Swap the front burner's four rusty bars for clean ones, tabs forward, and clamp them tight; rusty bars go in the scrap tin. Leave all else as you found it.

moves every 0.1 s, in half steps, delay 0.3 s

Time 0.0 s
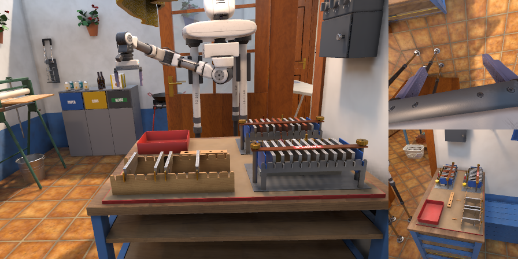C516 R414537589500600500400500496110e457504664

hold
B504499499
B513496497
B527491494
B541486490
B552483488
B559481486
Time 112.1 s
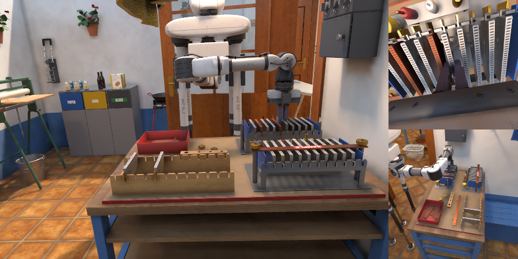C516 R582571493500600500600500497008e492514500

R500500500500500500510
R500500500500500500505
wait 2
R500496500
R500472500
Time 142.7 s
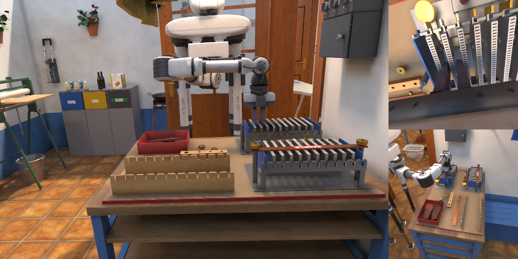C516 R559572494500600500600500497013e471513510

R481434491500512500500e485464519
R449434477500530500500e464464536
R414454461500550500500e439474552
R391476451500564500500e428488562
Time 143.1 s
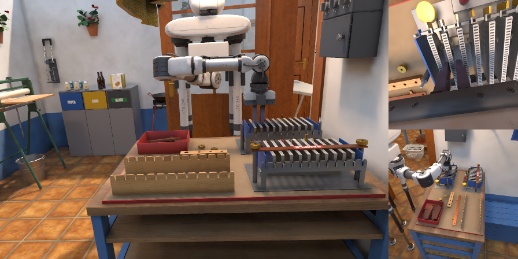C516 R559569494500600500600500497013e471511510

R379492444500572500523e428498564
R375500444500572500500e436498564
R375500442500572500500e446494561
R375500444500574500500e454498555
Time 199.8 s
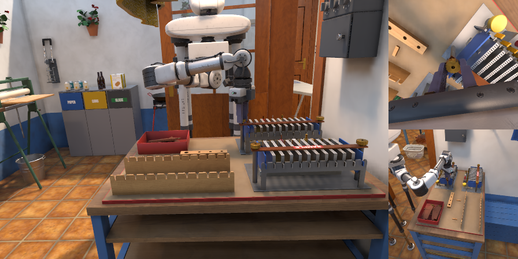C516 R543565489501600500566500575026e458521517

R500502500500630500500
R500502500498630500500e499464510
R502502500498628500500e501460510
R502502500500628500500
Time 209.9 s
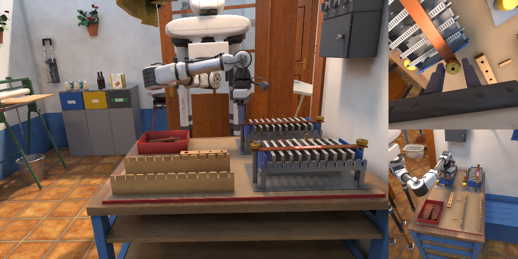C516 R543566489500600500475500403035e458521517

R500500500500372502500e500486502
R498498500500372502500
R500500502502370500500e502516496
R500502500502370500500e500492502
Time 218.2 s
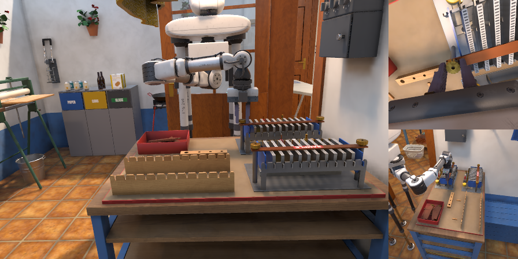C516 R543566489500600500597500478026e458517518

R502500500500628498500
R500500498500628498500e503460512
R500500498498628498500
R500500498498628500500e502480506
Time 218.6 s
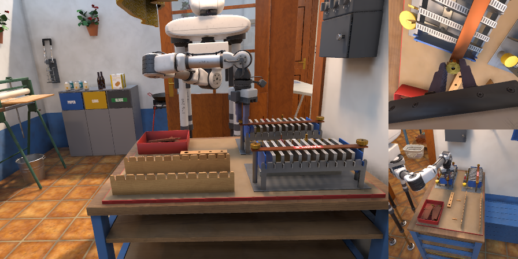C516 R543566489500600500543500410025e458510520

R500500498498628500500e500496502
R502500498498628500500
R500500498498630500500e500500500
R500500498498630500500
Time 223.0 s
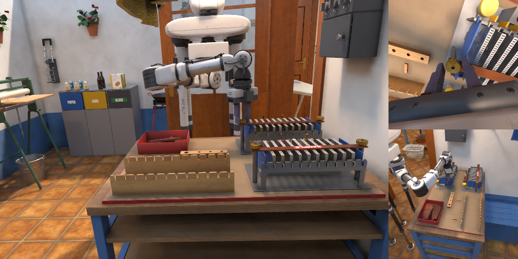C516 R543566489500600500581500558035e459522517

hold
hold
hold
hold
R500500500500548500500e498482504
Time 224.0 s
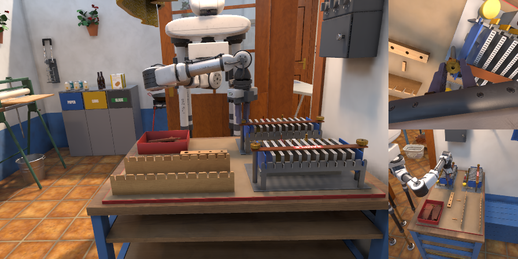C516 R543566489500600500590500544026e459522517

R500500500498622500500e500466508
R502500500500622498500
R502500500500622498500e501466508
R502500498498622498500
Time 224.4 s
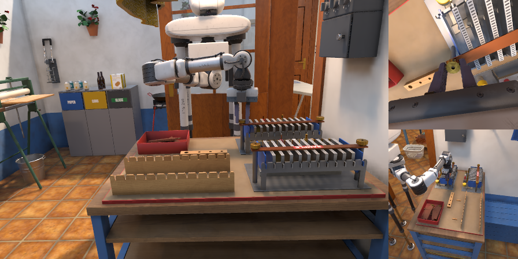C516 R543566489500600500593500463025e458517518

R502500498498622498500e503462510
R502500498498622498500
R502500498498622498500e503460512
R502500498498622500500
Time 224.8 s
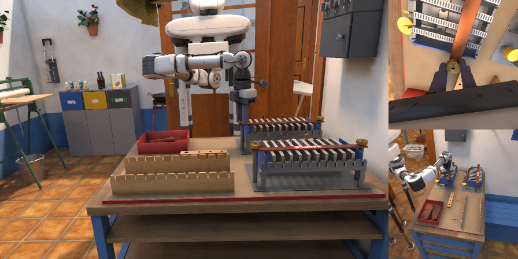C516 R543566489500600500534500406025e458511520

R502498498498622500500e502484504
R502498498498622500500
R502498498498622500500e502490504
R502498498496622500500e500504500
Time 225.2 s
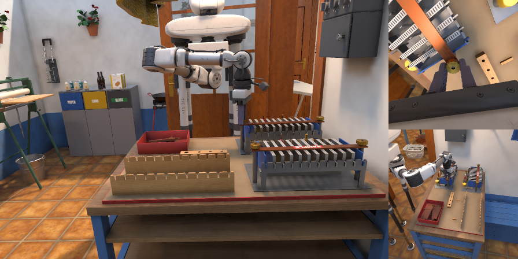C516 R543566489500600501452501412025e459503522

R502498496496622500500
R502498496498622500500e500502498
R502498498498624500500e500496500
R500498498498626500500e500498500
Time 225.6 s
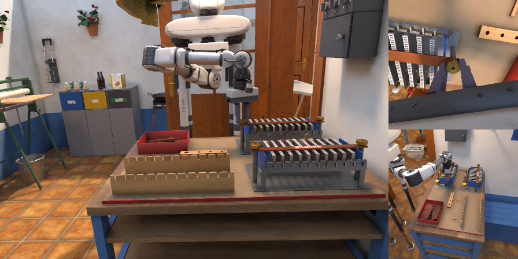C516 R543566489500600500403500477025e459503522

R502498500498626498500e500506498
R502500500500618498500
R502500500500578498500
R500500498500536500500
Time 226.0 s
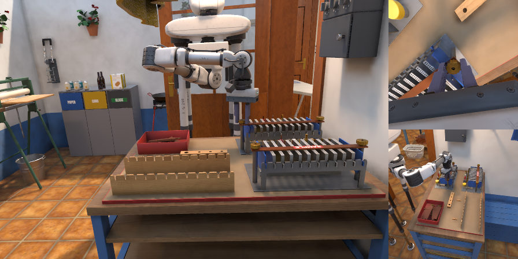C516 R543566489500600500417500556027e459502522

hold
hold
R500500498500530500500
R500500498498552500500
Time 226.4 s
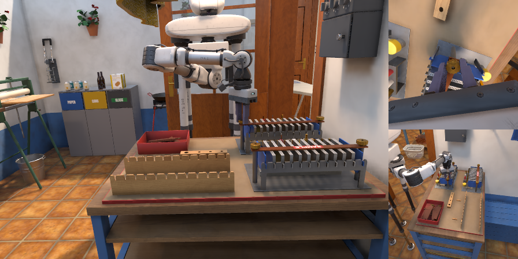C516 R543566489500600500450500586026e459502522

R500500498498544500500
hold
hold
R500500498500502500500
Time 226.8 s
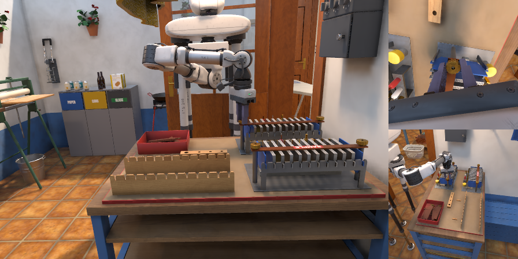C516 R543566489500600500469500595027e459501523

hold
hold
R502500498500500500515
hold
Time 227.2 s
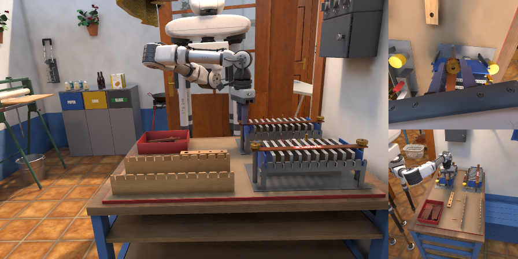C516 R543566489500600500473500596027e460500523

hold
hold
hold
hold
R498486500
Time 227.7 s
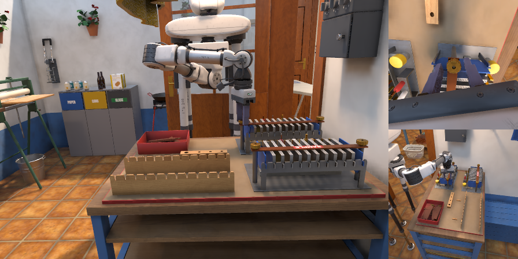C516 R543566489500600500473500596042e460500523

R500462500e496504502
R496436504e492506503
R489422511
R479416519500500500528
R472416526
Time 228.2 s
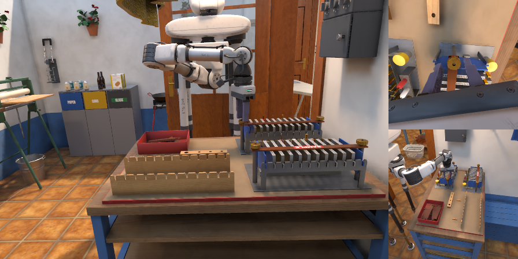C516 R543561489500600500473500596042e460500523

R470424526
R475438522
R483458515
hold
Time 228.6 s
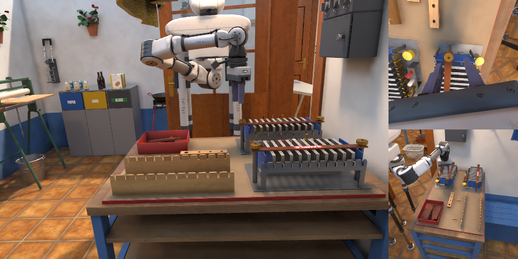C516 R539544493500600500473501596043e457497527

R500496502
hold
hold
hold
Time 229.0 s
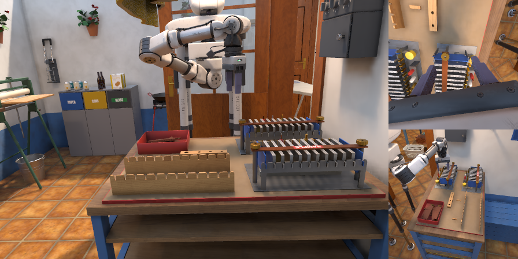C516 R536537496500600500473500596070e454494532

hold
R504516494500480500472
R511534489500456500500e505530476
R519556481500432500500e510548463
R523566477500418500500e513560457
R526574476500410500500e515570453
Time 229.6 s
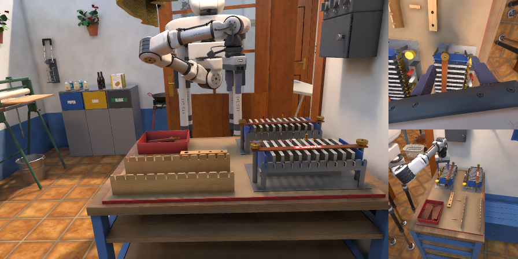C516 R536538495500600500469500595070e455495531

R523574477500414500500e517566459
R517568485500438500500
R508560493500466500500
R502548496
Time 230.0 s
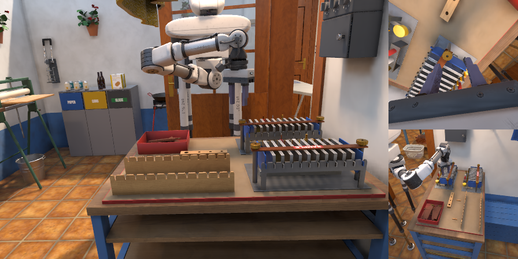C516 R540551491500600500425500566042e457506523

R500538498500498500460
R500522500500500500460
R500508500498500500460
R500500500498500500463
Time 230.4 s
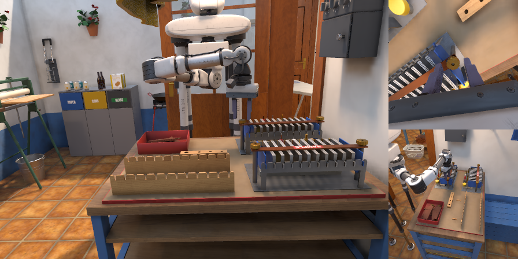C516 R543563489500600500409500541042e458516519

R500498500
hold
hold
hold
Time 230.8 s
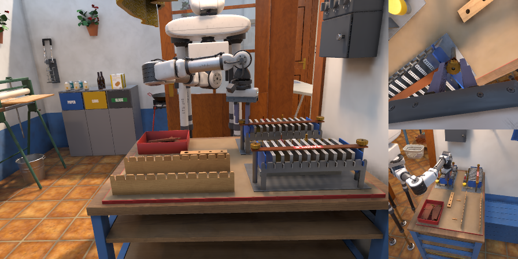C516 R543566489500600500409500541027e458517518

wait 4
R500496500
hold
hold
R500496502500550500500e500482504
R500496502500590500500
R500496500500576500500
R500498500500532500500
hold
hold
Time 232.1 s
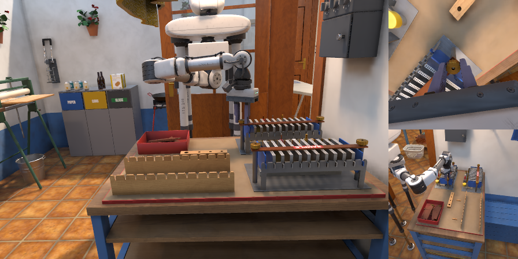C516 R543566489500600500425500566026e458515519

R500498500500504500517
hold
hold
hold
hold
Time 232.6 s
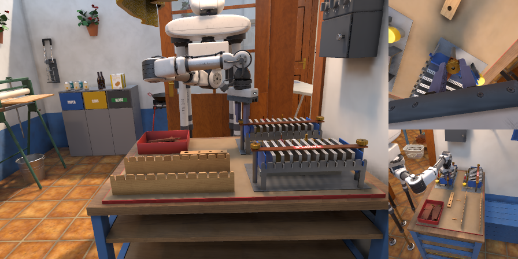C516 R543566489500600500434500575025e458514519

hold
R500496500
R500474500
R500450502e502472506
R494428508e497462514
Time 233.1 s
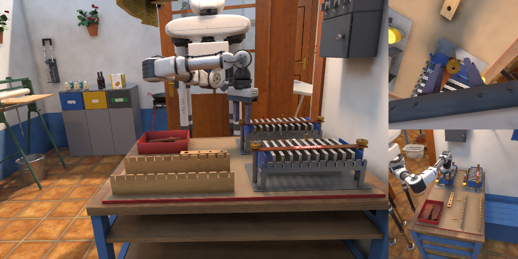C516 R543565489500600500435500576042e458514519

R485420515500500500528e493460522
R475414522e486464527
R470416526e482466531
R472430524e484470529
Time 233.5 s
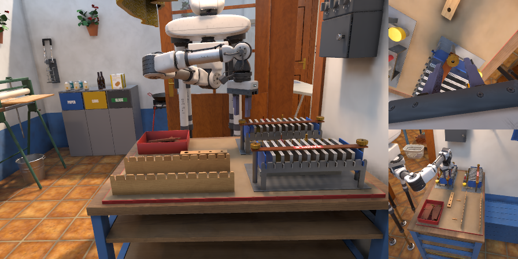C516 R542557490500600500435500576042e458509520

R479448521
R487472511
hold
hold
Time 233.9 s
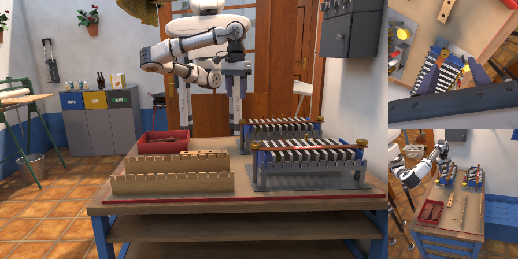C516 R537540494500600499435501576065e455502526

hold
hold
hold
hold
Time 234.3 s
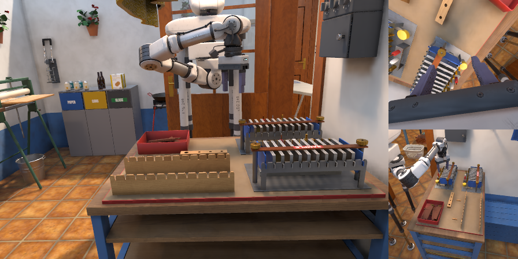C516 R536537496500600500435500576070e454501528

hold
hold
hold
hold
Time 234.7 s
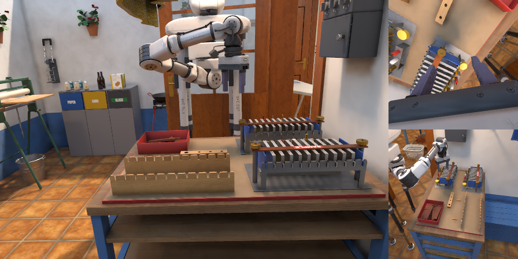C516 R536537496500600500435500576070e454501528

hold
hold
hold
hold
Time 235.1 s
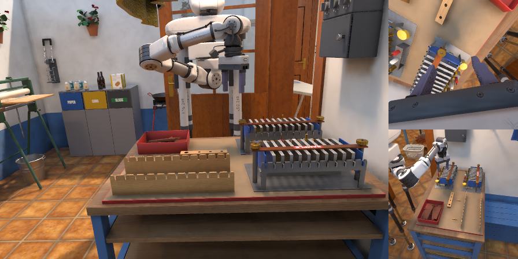C516 R536537496500600500435500576070e454501528

done
